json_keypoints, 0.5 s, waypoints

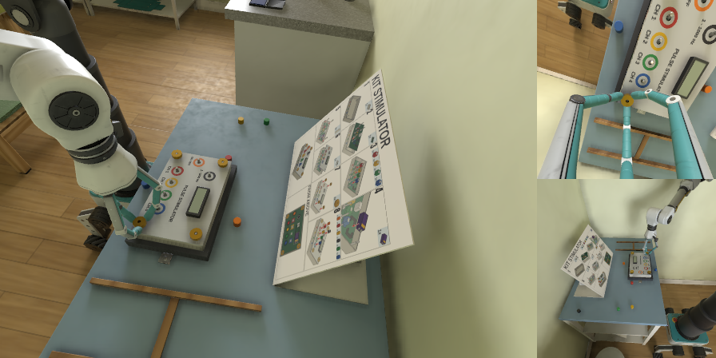R 366 -404 64, 0 0 -100, 98 -20 0, 18, tips 0 -13 198, 13 8 199, -14 9 198. Base. Camera 627 -631 557, -4 62 -78, 98 16 8
{"arm": {"points": [366.4, -403.3, 184.5, 347.7, -399.8, 64.5, 384.8, -407.2, 64.4], "thumb": [0.0, -13.4, 198.4], "index": [13.4, 8.1, 198.5], "middle": [-14.2, 9.1, 198.5]}, "base": [0.0, 0.0, 0.000]}

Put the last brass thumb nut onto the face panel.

{"arm": {"points": [369.1, -402.9, 184.1, 368.4, -391.1, 64.1, 368.9, -413.9, 64.0], "thumb": [-1.0, -2.4, 194.4], "index": [-7.6, 1.1, 190.5], "middle": [7.0, -4.2, 188.7]}, "base": [0.1, 0.0, 0.000]}
